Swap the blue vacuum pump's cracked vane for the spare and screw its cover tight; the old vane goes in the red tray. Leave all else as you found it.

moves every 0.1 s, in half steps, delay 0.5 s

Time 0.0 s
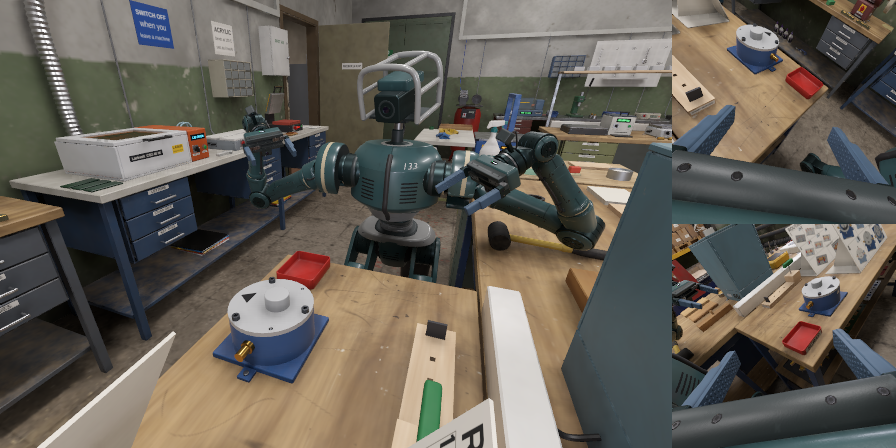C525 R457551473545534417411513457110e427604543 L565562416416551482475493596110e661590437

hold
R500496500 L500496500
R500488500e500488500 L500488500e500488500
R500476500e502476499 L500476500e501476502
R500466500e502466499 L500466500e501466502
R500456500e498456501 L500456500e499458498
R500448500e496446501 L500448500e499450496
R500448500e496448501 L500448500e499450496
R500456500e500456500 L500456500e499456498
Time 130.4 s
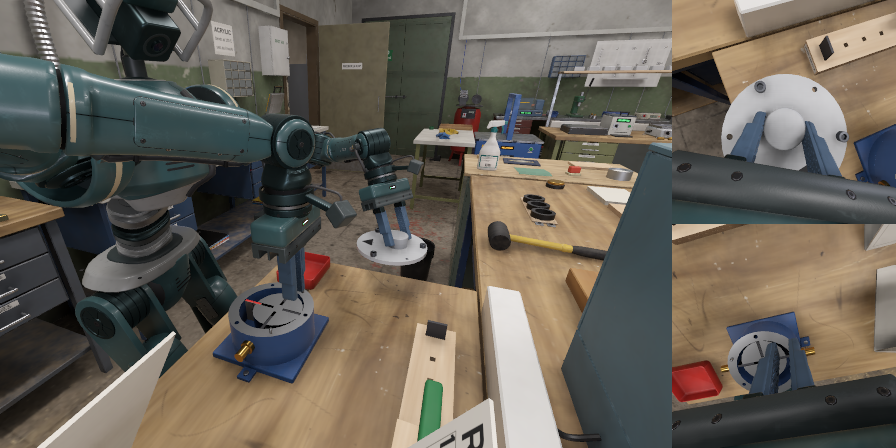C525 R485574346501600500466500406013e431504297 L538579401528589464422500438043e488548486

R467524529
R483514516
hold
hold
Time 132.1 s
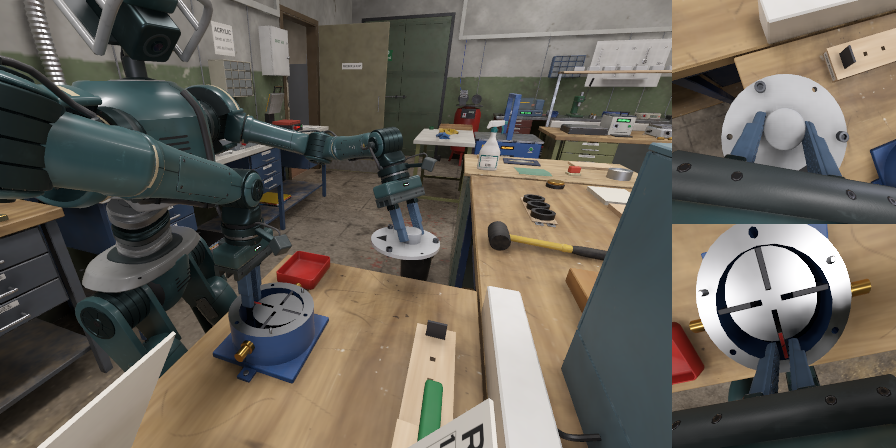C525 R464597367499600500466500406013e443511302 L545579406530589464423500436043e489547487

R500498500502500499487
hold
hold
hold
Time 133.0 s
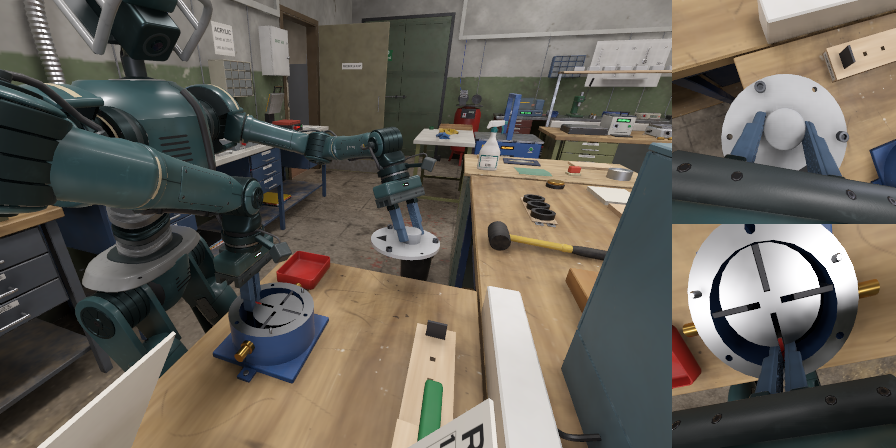C525 R464599367500600501466501406004e443513301 L545579406530589464423500436043e489547487

R505444511
R509446526504500498500
R518466557511500495500e526478526
R526488587517500495500e551486543
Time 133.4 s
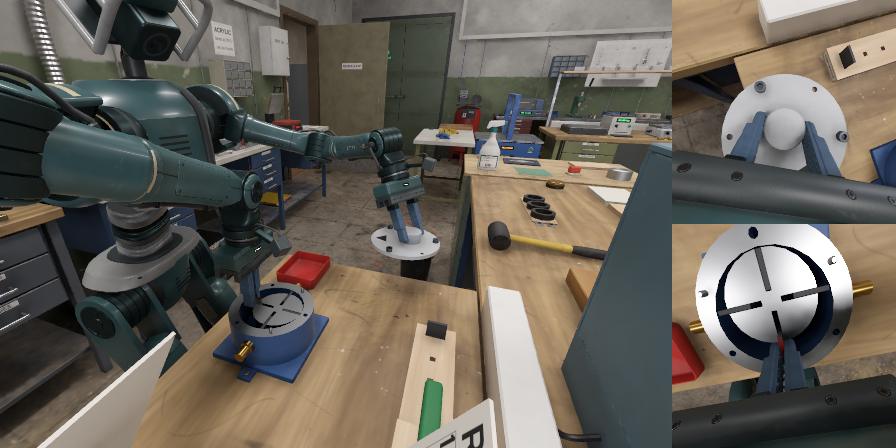C525 R464595367500600501466501406004e442511301 L545579406530589464423500436043e489547487

R534498603521500493500e562498552
R534500605523500492500e557508552 L500498500499500503500
R534500605522500490500e554508555
R534500605520500491500e552508560
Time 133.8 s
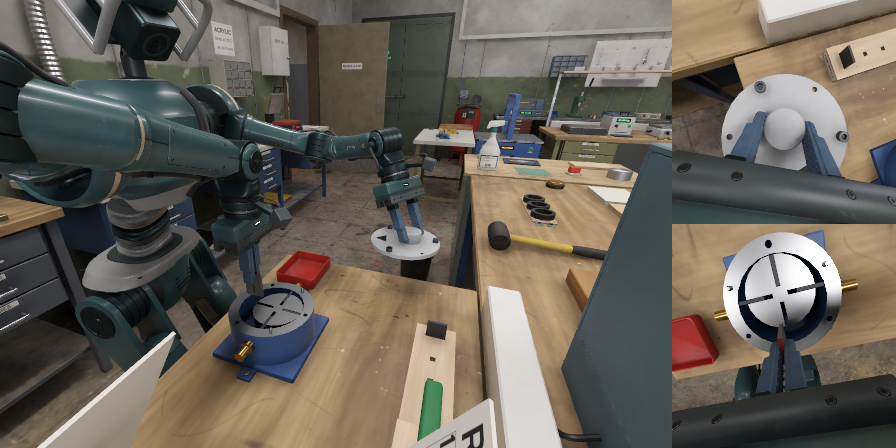C525 R465584369501600502466502406004e440506301 L545579406530589464423500436043e489547487

R534502605523500492500e547516558 L498494501
R534510599523500492500
R528532580525500492500
R518550557523500492500
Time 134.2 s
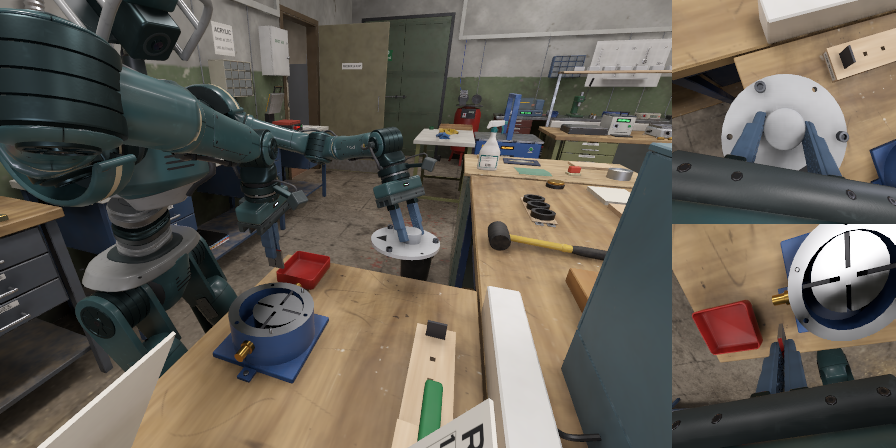C525 R472582390505599515466516407004e452505312 L545579406529589464423499436043e489547487

R509550531517500495500
R503540512511500495500
R501524502
hold
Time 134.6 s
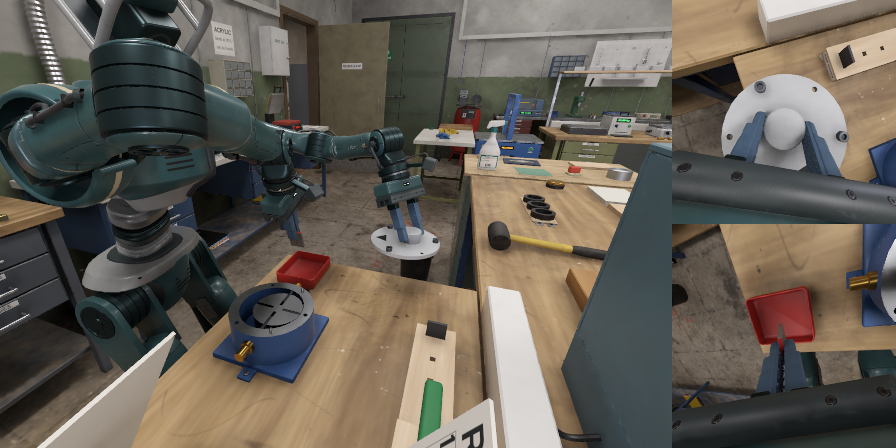C525 R480583412511595530468532411004e463508325 L545579406529589464423499436043e489547487

hold
hold
R499516498e502506499
R498534496e503520501
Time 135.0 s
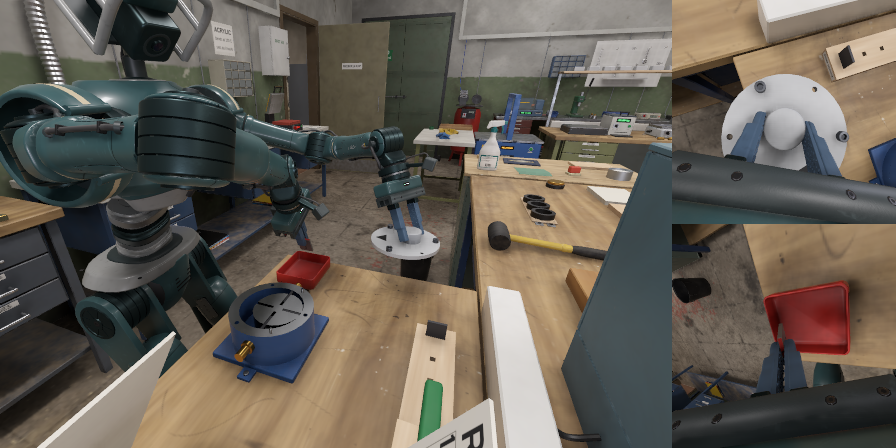C525 R483592420515589542470545416004e466518327 L545579406529589464423499436043e489547487

R497546499e504528505
R497548499e504530505
R500536500e503522503
R500526500e503514503
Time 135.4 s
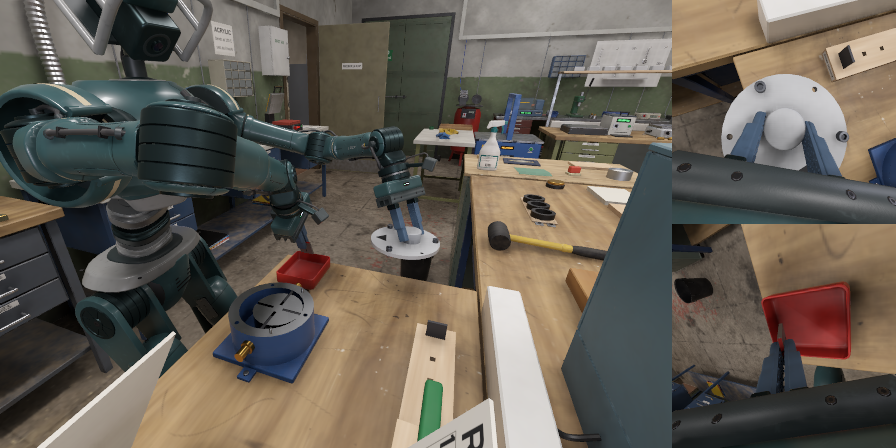C525 R483594420515589542470545416004e466519327 L545579406529589464423499436043e489547487

R500514500
hold
hold
hold
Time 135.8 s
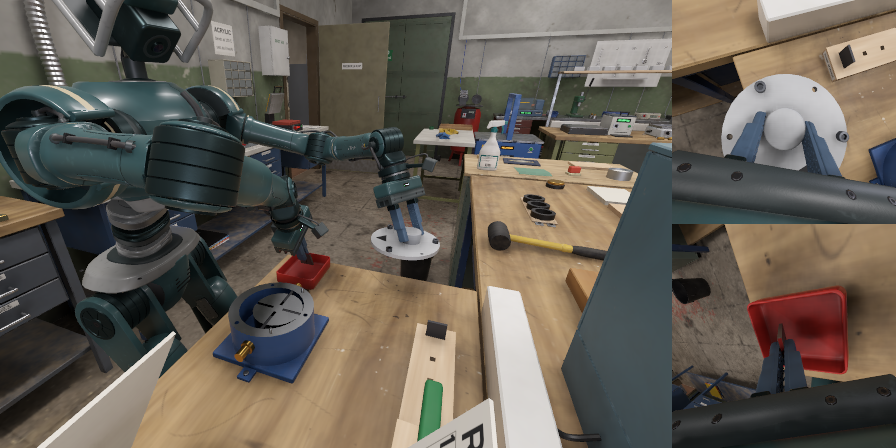C525 R483603420515589542470545416004e467524328 L545579406529589464423499436043e489547487

R500500500502500499526
hold
hold
hold
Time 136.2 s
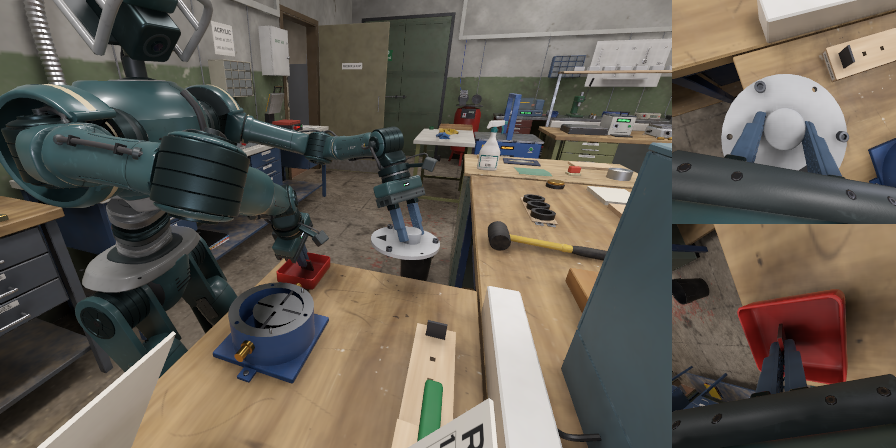C525 R483606420515589542470545416004e468526328 L545579406529589464423499436043e489547487

hold
hold
R500488500
R500466500
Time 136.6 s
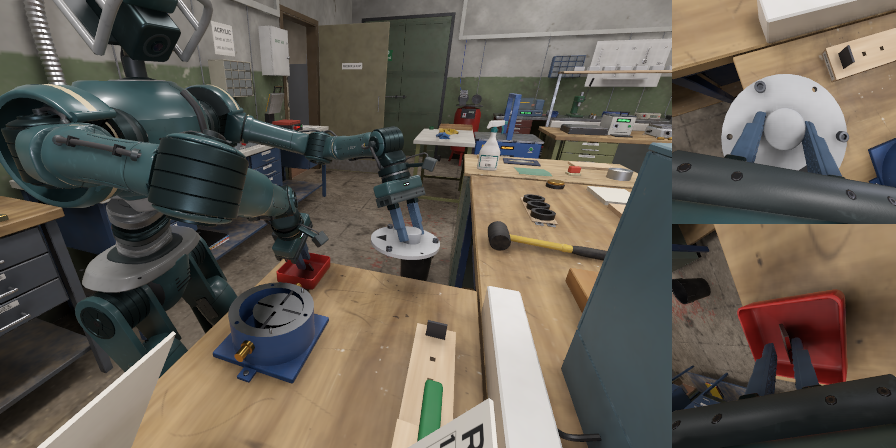C525 R483606420516589543470546416023e467526328 L545579406529589464423499436043e489547487

R499440498
R500418496498502501500e491442489
R512418477493502499500e484434483
R533438446486502493500e474444470
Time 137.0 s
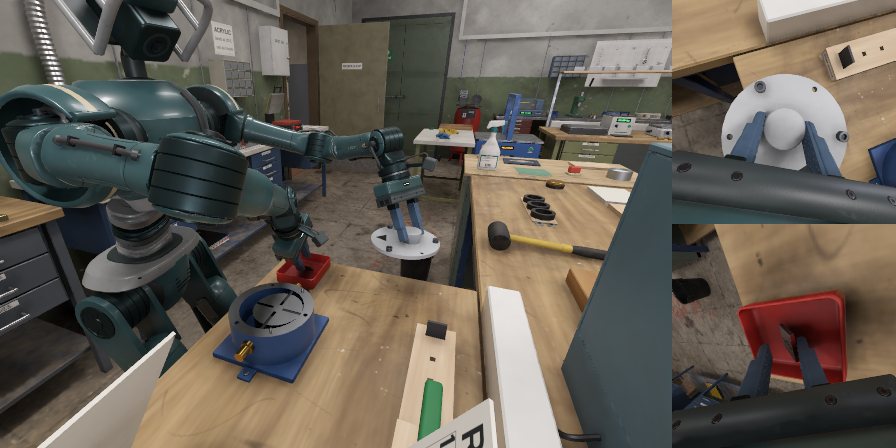C525 R483606420515589543470546416030e467526328 L545579406529589464423499436043e489547487

R550464420483504490500e467464460
R559486405480504489500e467476458
R561498400478504490500e470482465
R561502400478504490500e472486471
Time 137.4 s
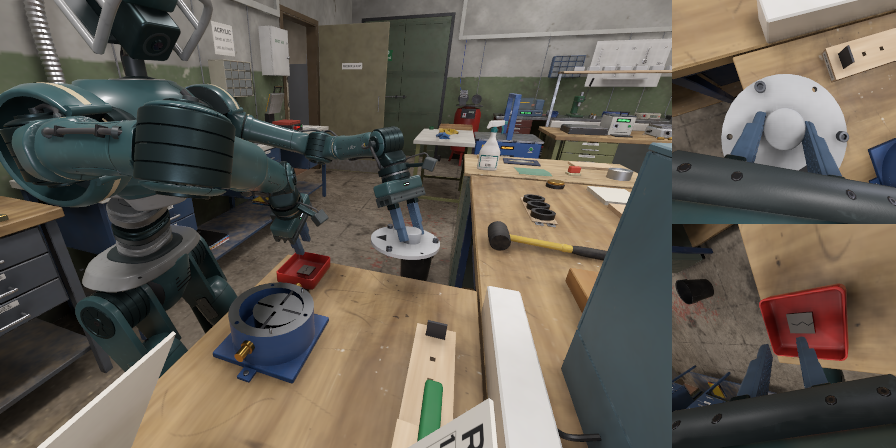C525 R483592419516589542469545416030e466519326 L545579406529589464423499436043e489547487

R561500400477506488500
R561500400476506489500
R559500405477504488500
R555500411480504489500
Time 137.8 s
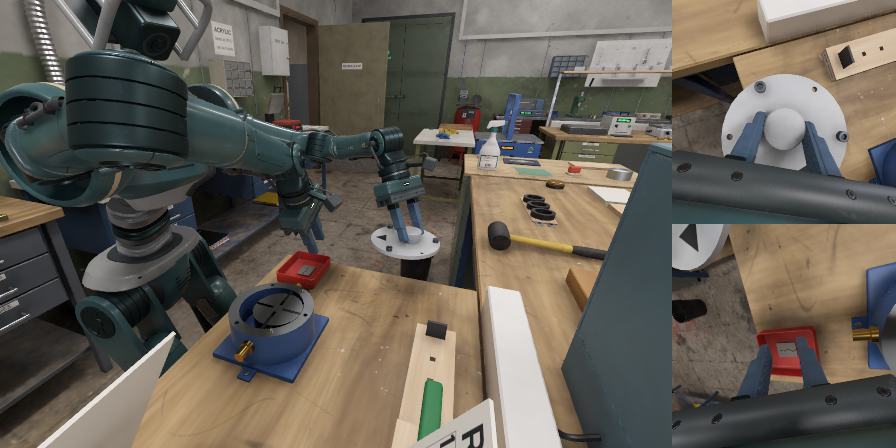C525 R494585401523593529470536411030e459510318 L545579406529589464423499436043e489547487

R546498426483504490500
R535498444486502493500
R521498467492502497500e498492501
R507500486
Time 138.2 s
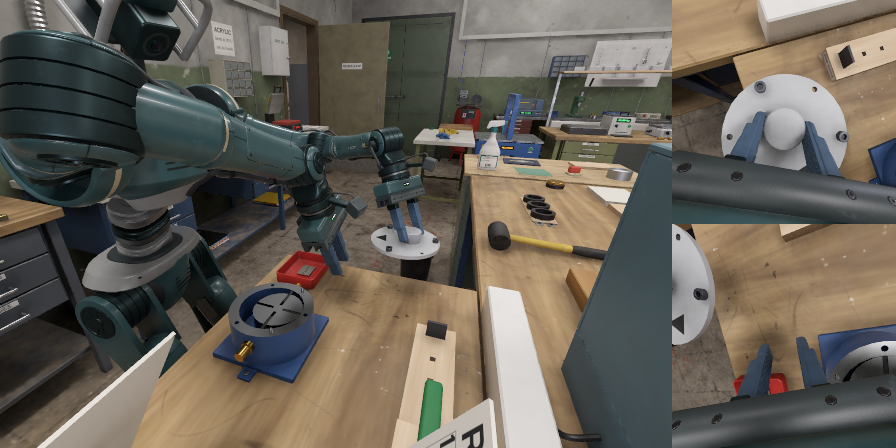C525 R507585379531594512469523408030e454507312 L545579406529589464423499436043e489547487

hold
R498500501499500498500
hold
hold
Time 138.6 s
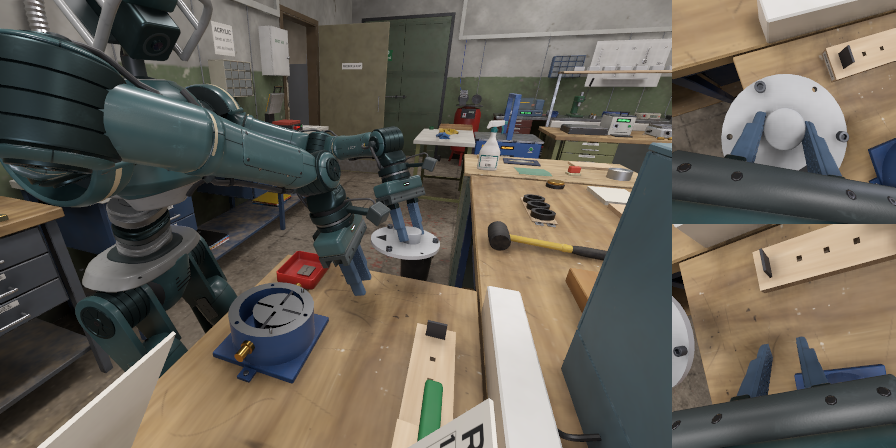C525 R516585364537593501468514406030e451508309 L545579406529589464423499436043e489547487

B500501500
B501503500
B501505500
hold
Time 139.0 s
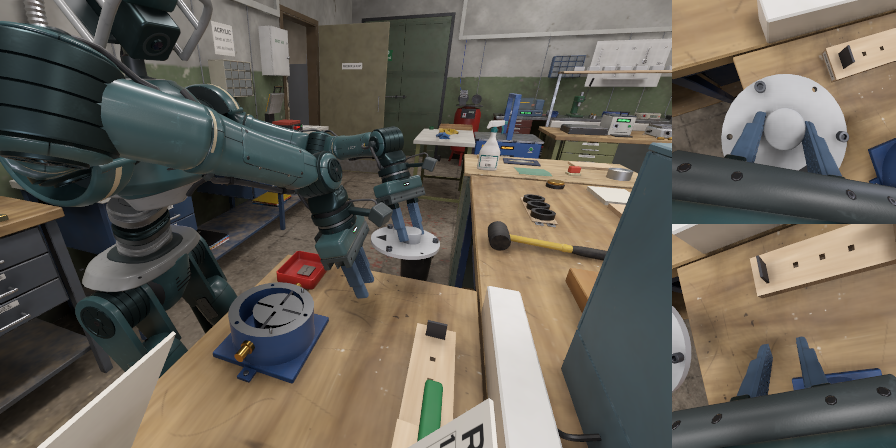C525 R516585363538593500468513406030e451507309 L545579406529589464423499436043e489547487

hold
hold
hold
hold
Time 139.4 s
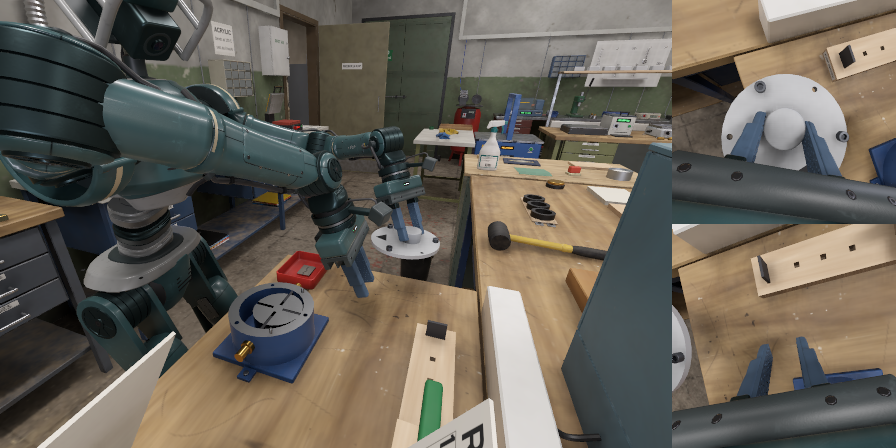C525 R517585364538593500468513406030e451507310 L545579406529589464423499436043e489547488

hold
hold
hold
hold
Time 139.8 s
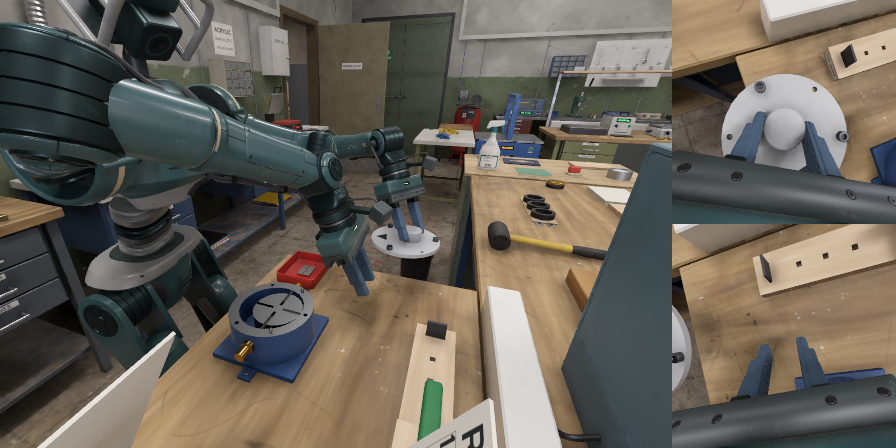C525 R517585364538593500468513406030e451507311 L545579407529589464423499436043e489547488

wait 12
B500500506
B499500521
B498499538
B497499547
B497500545
B498500532
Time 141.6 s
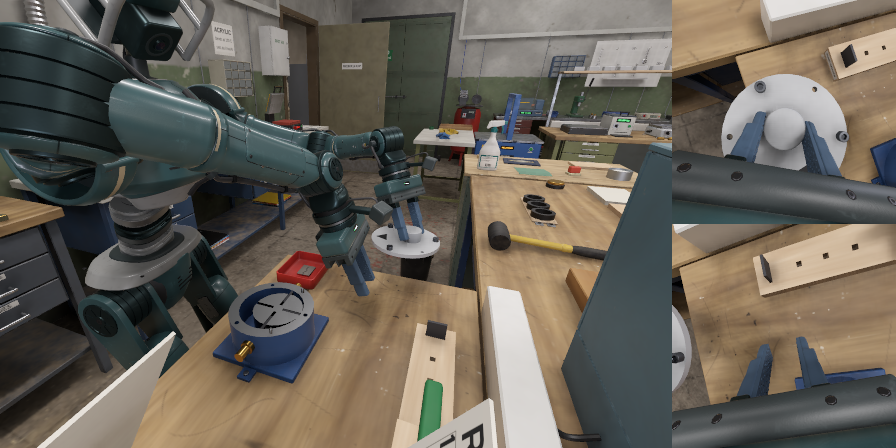C525 R517585364538593500468513406030e451507311 L545579407529589464423499436043e489547488

B499500514
hold
hold
hold
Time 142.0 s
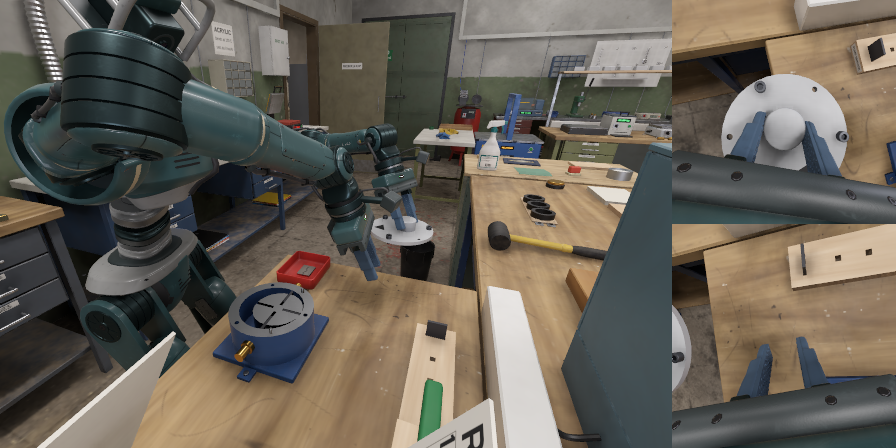C525 R522585379537593504479513403030e461507317 L545579424533589468431499427043e482547497

hold
R513500486500502506500
R528500472499504513500
R545502457498506517500
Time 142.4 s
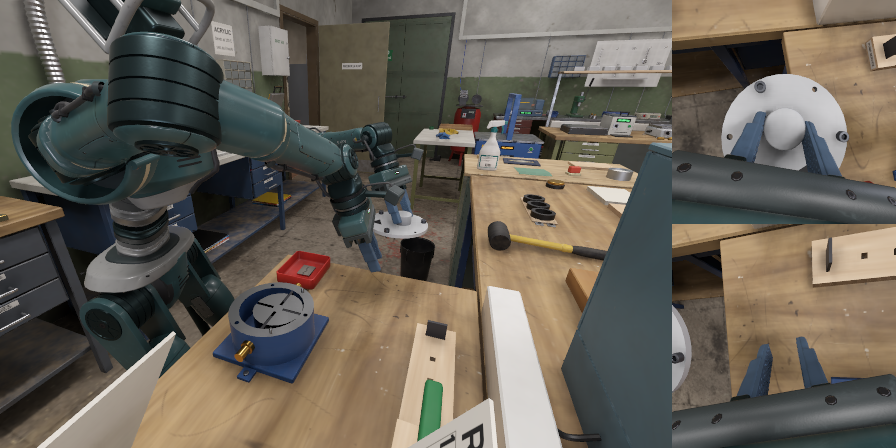C525 R523585384537593506483513402030e467507321 L544579430534589469434499425043e476547502

R554502447497508521500
R565504438498510525500
R566508435497512528500
R559518441497512528500
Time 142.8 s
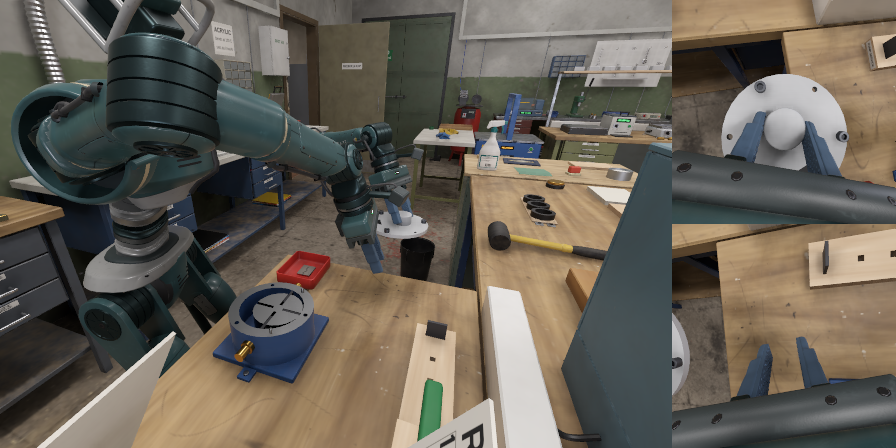C525 R525585382534594505481512403030e467507321 L544579430534589469434499425043e477547502

R551528450498510523500
R536530462498506517500
R523524476497504511500
R511512487
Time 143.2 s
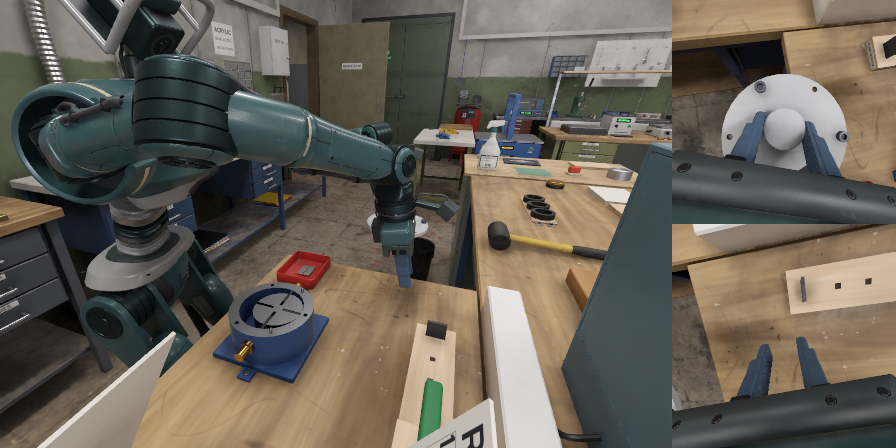C525 R537586370518598503473507404030e469510323 L544579430534589469434499425043e477547502

R505504495498502501500
hold
hold
R498514501
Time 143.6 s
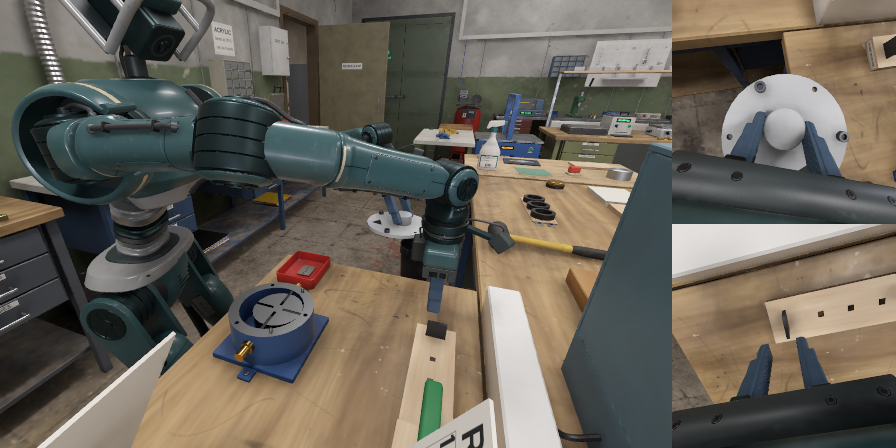C525 R547592360501600501467501406030e477518334 L545579430534589469434499425043e477547502

R498530499
R498538499
R500534500
R498530501
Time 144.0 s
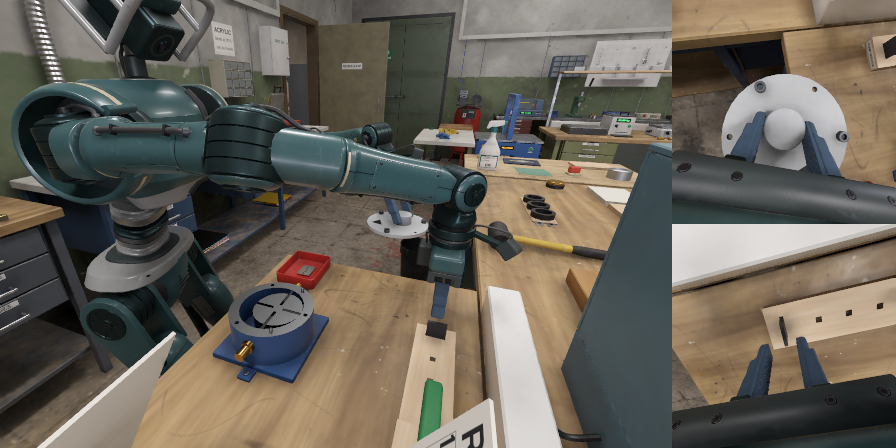C525 R548593359500600500466500406030e478521337 L545579430534589469434499425043e477547502

R500524500
R500514500
hold
hold
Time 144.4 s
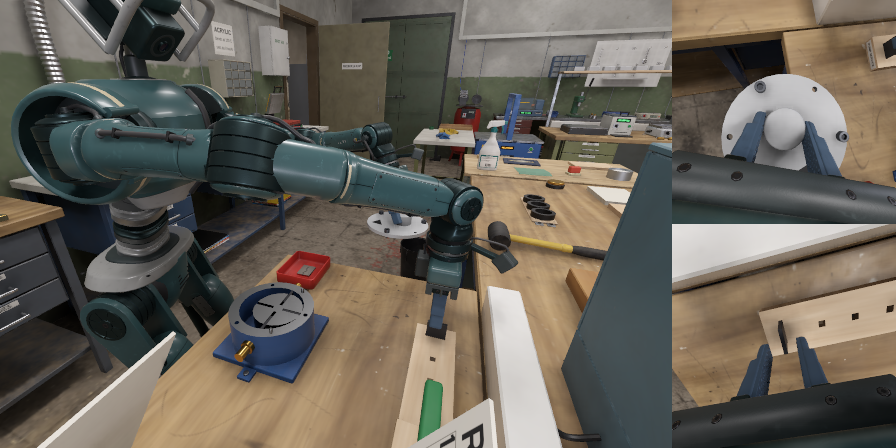C525 R547599359500600500466500406030e478523337 L545579430534589469434499425043e477547502

hold
hold
R500498500500500500470
hold
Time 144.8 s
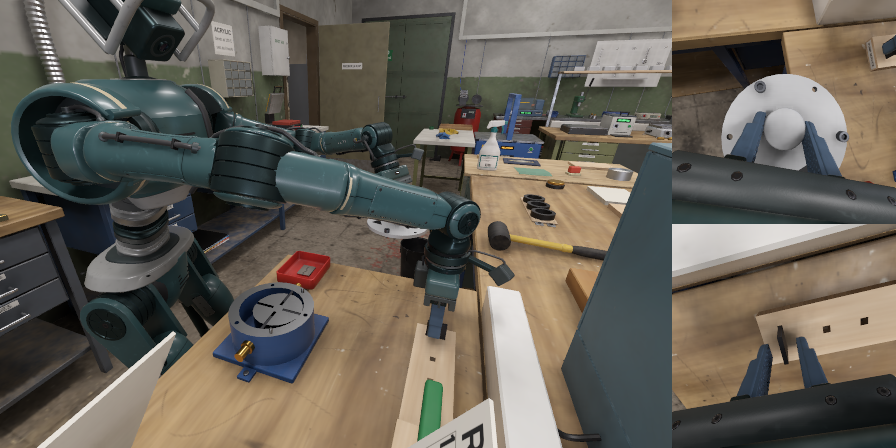C525 R547604359500600500466500406030e479526338 L545579430534589469434499425043e477547502

hold
hold
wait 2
R498498501
R498484501
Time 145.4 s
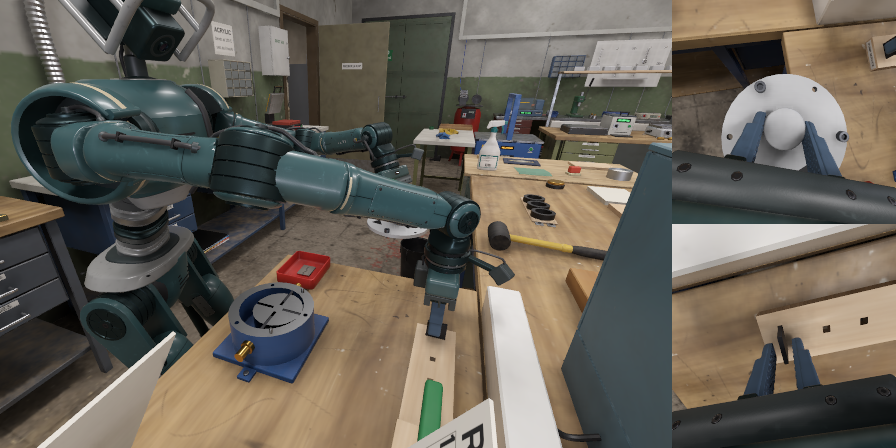C525 R547604359500600500466500406016e479526338 L545579430534589469434499425043e477547502

R500468500
R500458500
R500452500
R498442499
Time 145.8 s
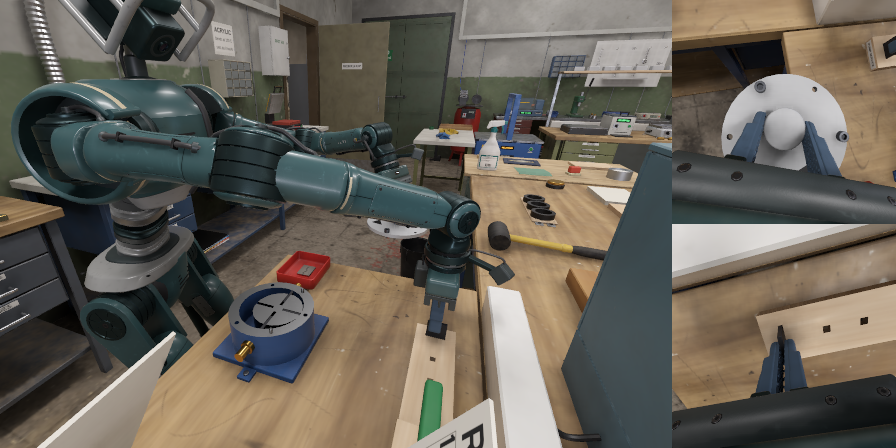C525 R547604359500600500466500406004e479526338 L545579430534589469434499425043e477547502

R496436501499498496500
R482446511498494486500
R468462521499490473500e459448438
R458476527500486467500
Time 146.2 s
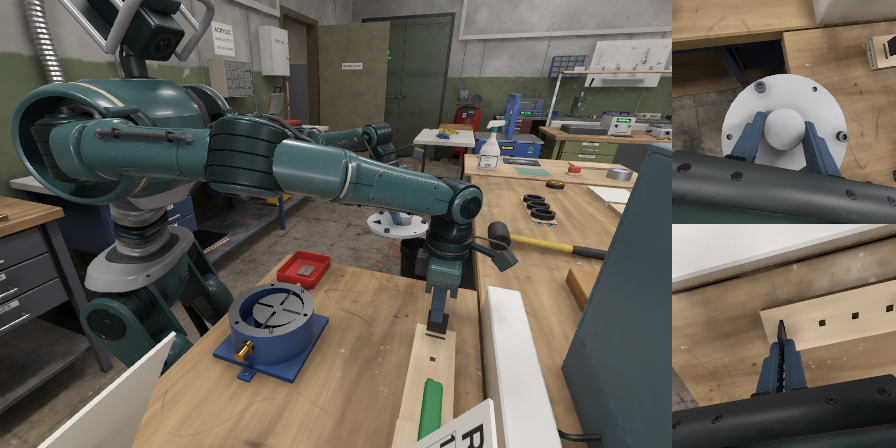C525 R547597359500600500466500406004e478523337 L545579430534589469434499425043e477547502

R454486530499484465500
R456496530498484468500
R465498525499488473500
R478500518500492484500
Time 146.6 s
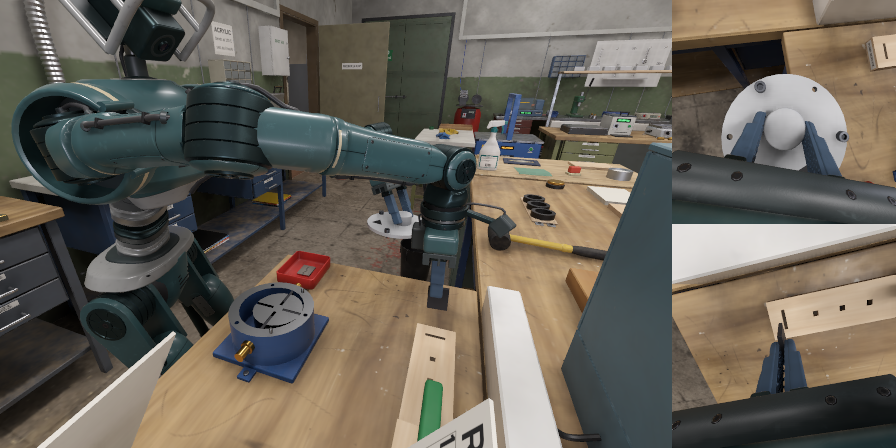C525 R545585361508600499469501405004e475515332 L545579430534589469434499425043e477547502

R490500509500496494500
hold
hold
B500500499
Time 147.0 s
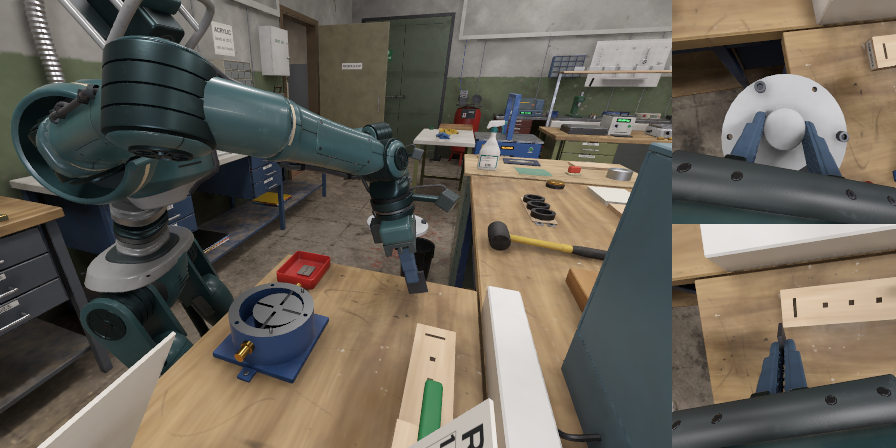C525 R536582367533594499480506402004e466507320 L544579430534589469434499425043e477547502

B500499490
B499498474
B498498458
B497498451
B498498456
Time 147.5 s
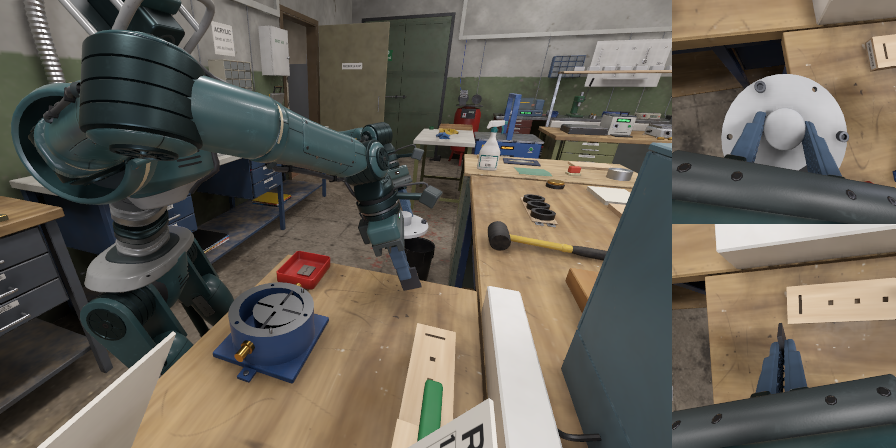C525 R534582368538593500483507402004e464507317 L545579430534589469434499425043e477547502

B499498471
hold
hold
hold
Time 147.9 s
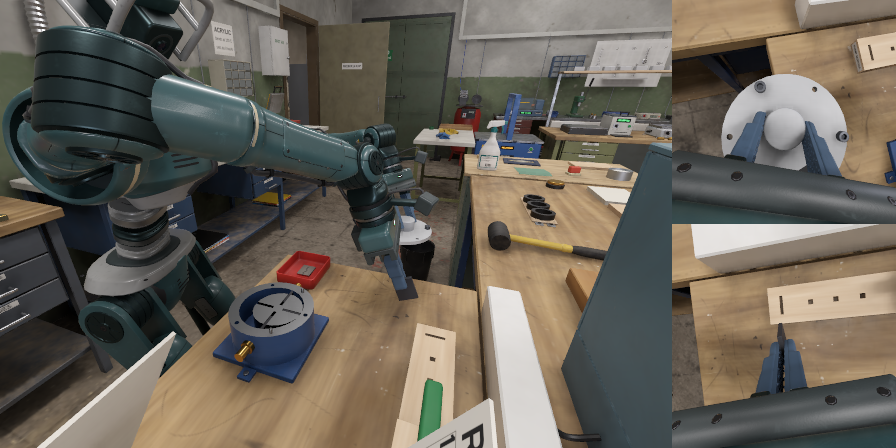C525 R530582358537593498476507403004e456507312 L544579419532589467429499430043e481547495

hold
hold
R499500498
hold
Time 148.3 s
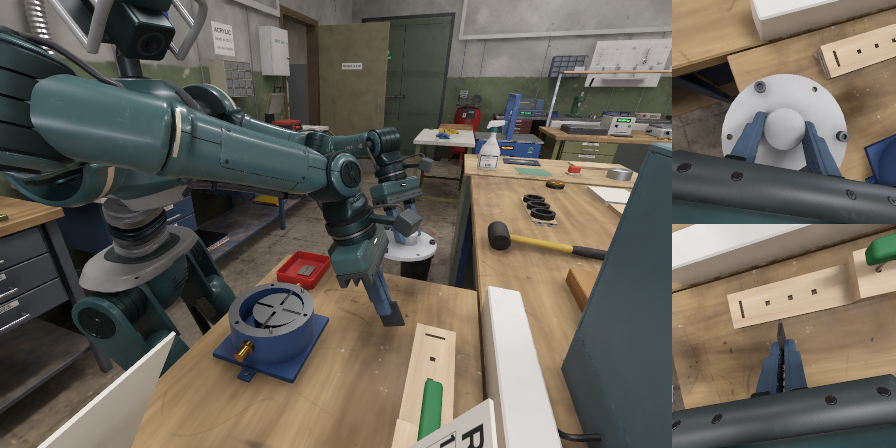C525 R522582345537593495467508406004e445507306 L542579404529589464423499436043e487547486

hold
R481500506500500504500
R458500514501500508500
R436498524502500510500
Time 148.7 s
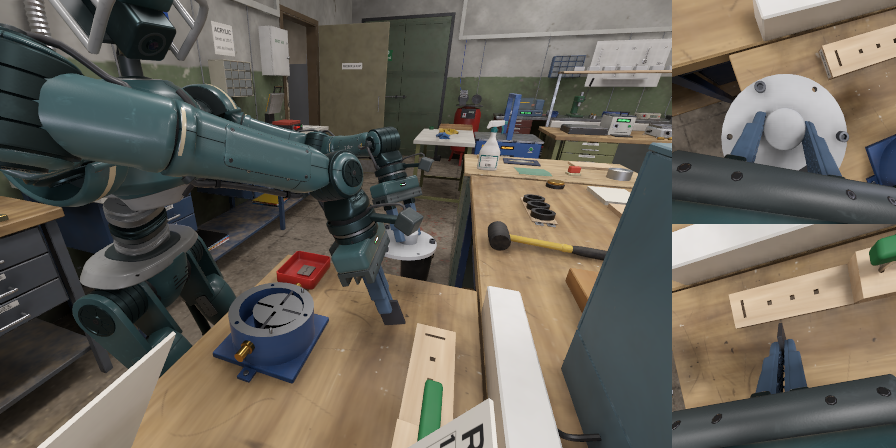C525 R523582345537593494468507406004e445507306 L543579405529589464423499436043e487547487

R421500528502500514500
R409502531503500516500e480488489
R402502534504500518500
R400502535503500521500
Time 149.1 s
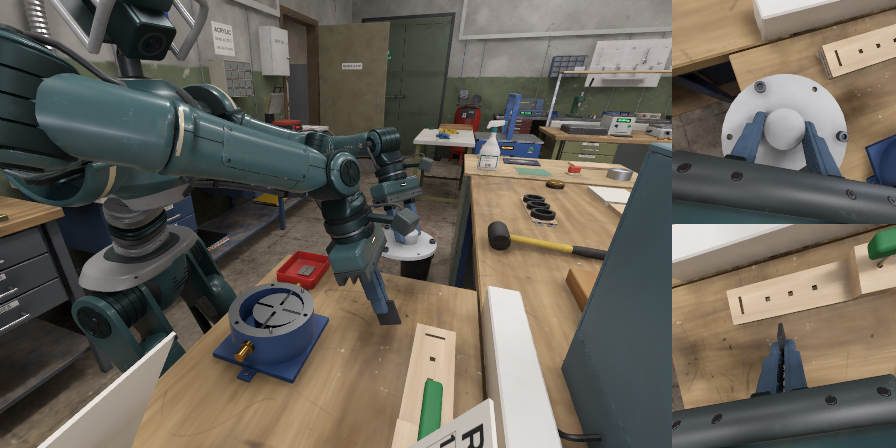C525 R520582346535594494467507406004e445507306 L543579405529589464423499436043e487547487

R400500535503500521500
R400500535502502519500e489492496
R400502535502502519500e493490499
R408506534504500518500e498494501
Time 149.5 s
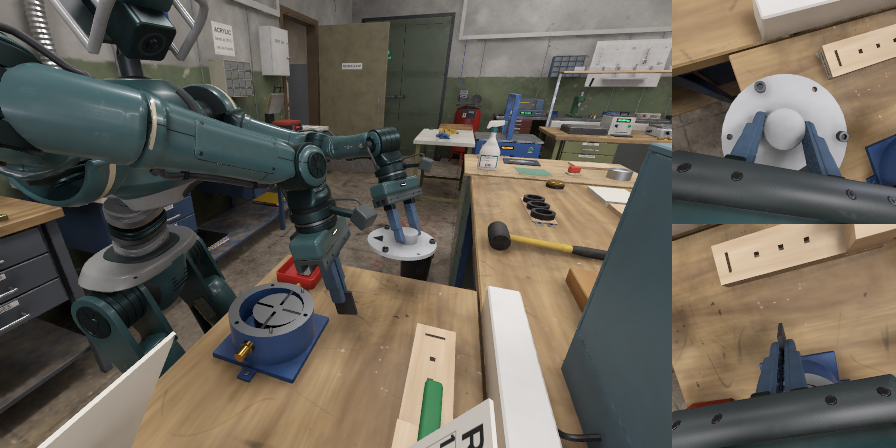C525 R502582353525597496467505406004e440505303 L543579405529589464423499436043e487547486

R421510528503500516500
R442514521503500512500
R461514515501500508500
R479508507
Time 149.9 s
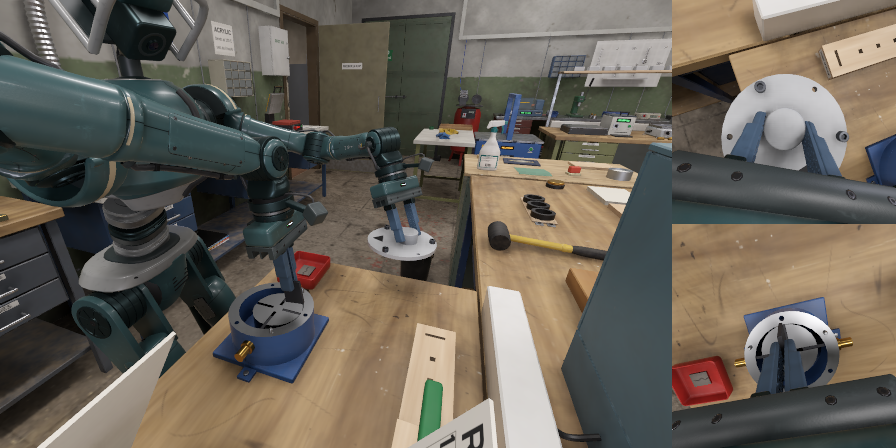C525 R481582361512599498466502406004e437503301 L543579405529589464423499436043e487547486

hold
hold
hold
R500508500
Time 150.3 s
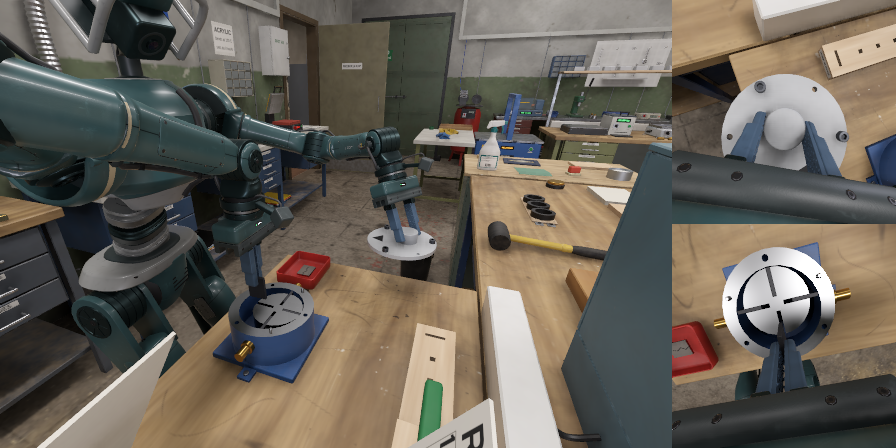C525 R466585366502600500466500406004e437503302 L543579405529589464423499436043e487547487

R500516500
R500520500
R500520500
R500524500
R498530501
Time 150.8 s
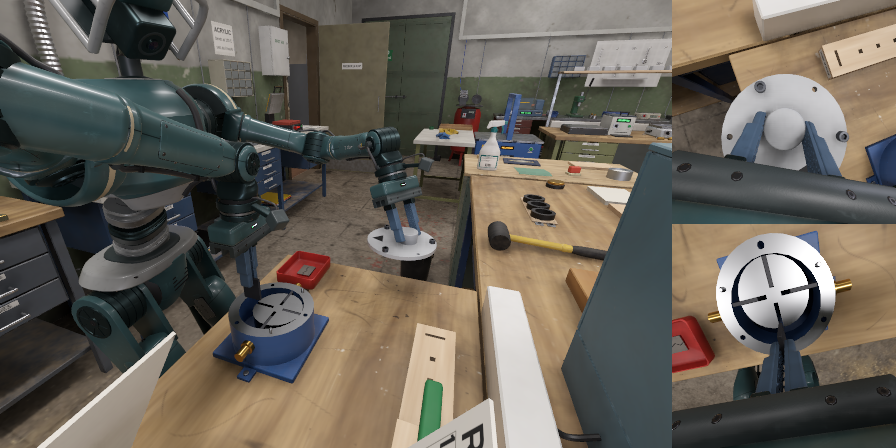C525 R464586367500600500466500406004e438504302 L543579405529589464423499436043e487547487

R498532501
R500530500500498500500
R500526500e505526498
R498520501e502528495
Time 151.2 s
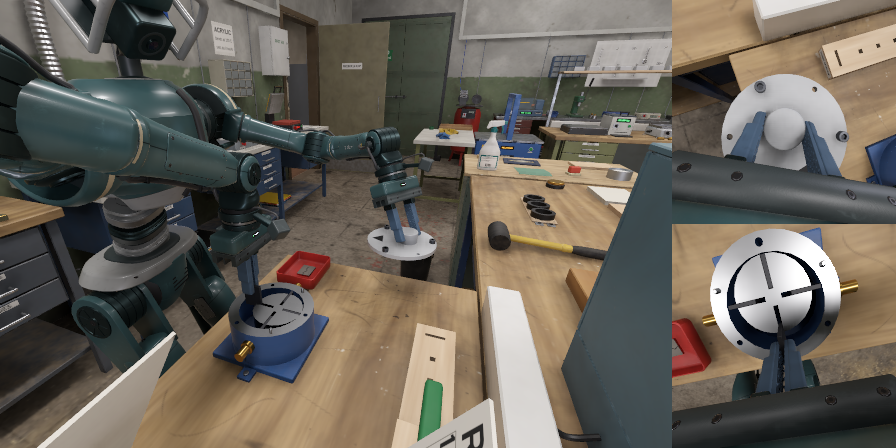C525 R464590367500600500466500406004e439506302 L543579405529589464423499436043e487547487

R499510503
hold
hold
R498500501502500499510
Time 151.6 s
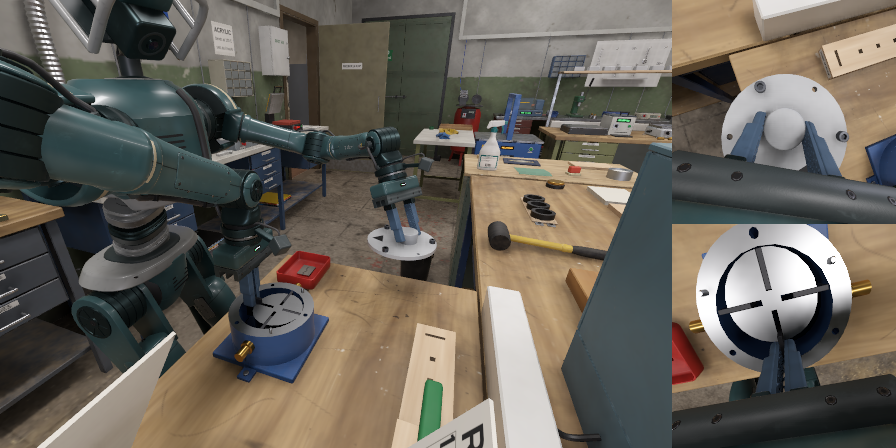C525 R464597367500600500466500406004e442509303 L543579405529589464423499436043e487547487

R498500501502500499509
hold
hold
R500498500
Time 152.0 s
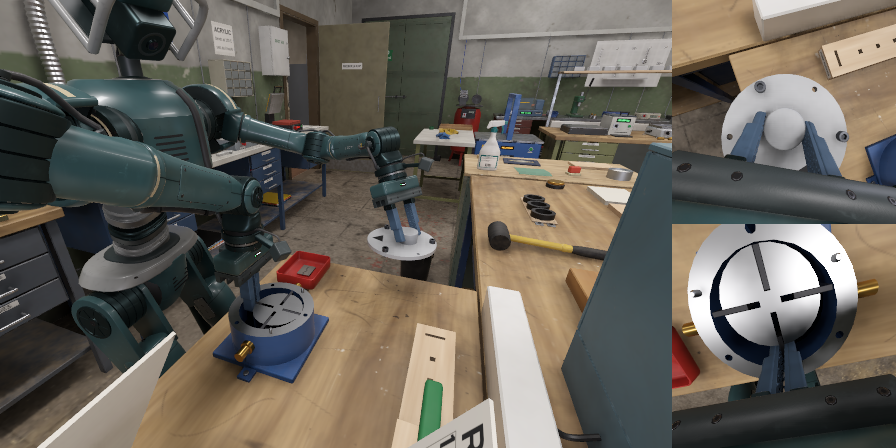C525 R464599367500600499466499406004e442513302 L543579405529589464423499436043e487547486

R500486500
R500472500
R500462500
R500458500
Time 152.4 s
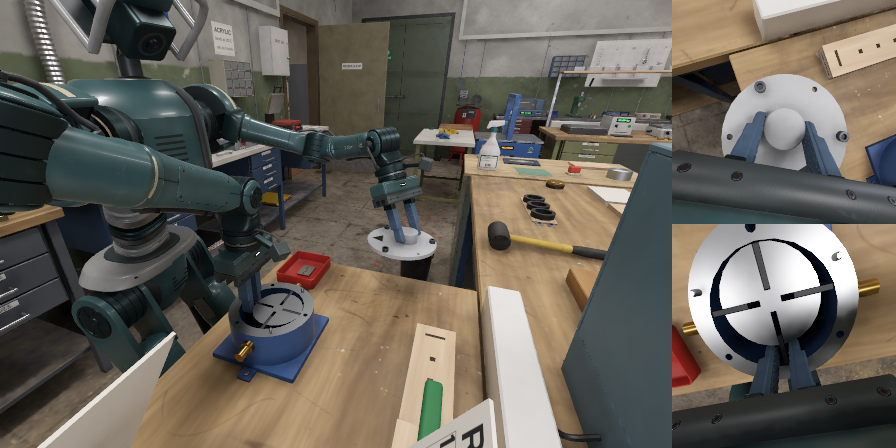C525 R464599367500600500466500406013e442513302 L543579405529589464423499436043e487547487

R500460500
R500468500
R498482501
R498494501
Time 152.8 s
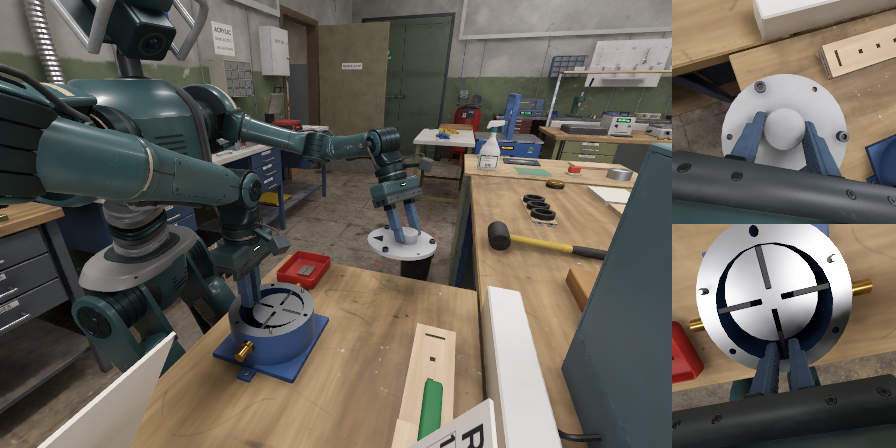C525 R464595367500600500466500406013e441512302 L543579405529589464423499436043e487547486

hold
hold
R510488489500500500540
R523474479498500501540 L497496499
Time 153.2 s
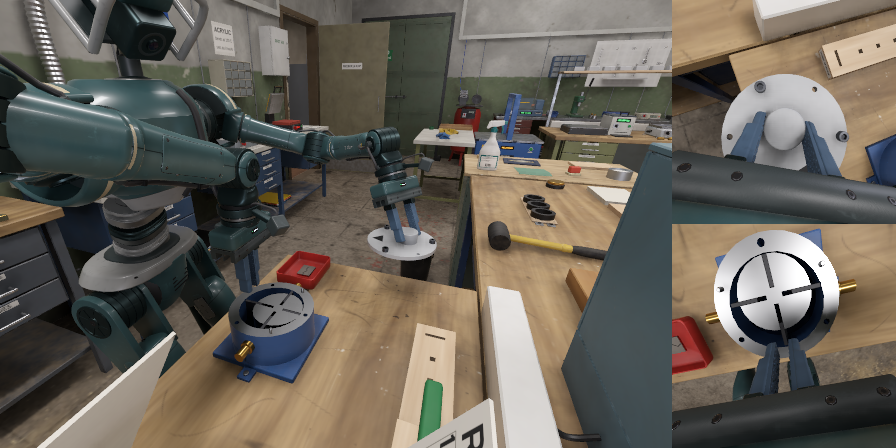C525 R464587367501600500466500406013e438508301 L543579405529589464423499436043e487547486

R537464464498500501540 L483496490
R549462452500500500540 L466498478500502500500
R559468441500500500540e475494487 L447498464500506500500
R568476435500500500540e483496492 L434498455500506500500
R572484431500500500540e491502495 L423498449500506500500
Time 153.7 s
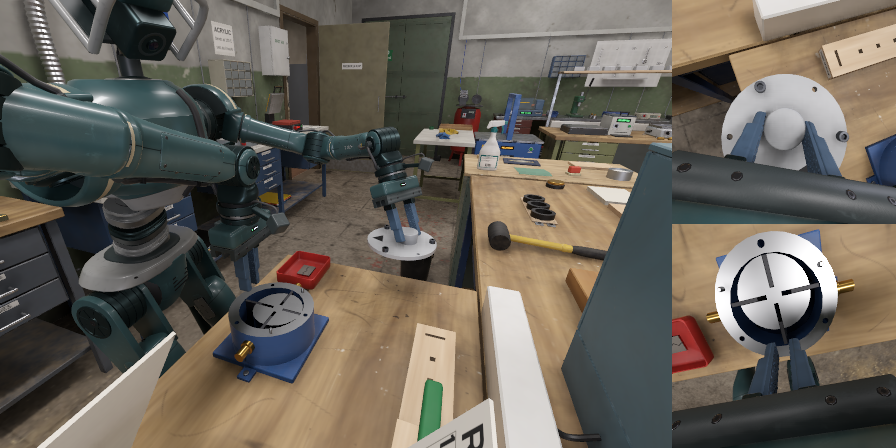C525 R465586366500600500466500406019e437508300 L543579405529589464423499436043e487547486

R572490429500500500532e499504498 L417498445500506500500
R572492429 L413498442498506501500
R572490431 L414500444498508501500
R572490431 L416500443500508500500
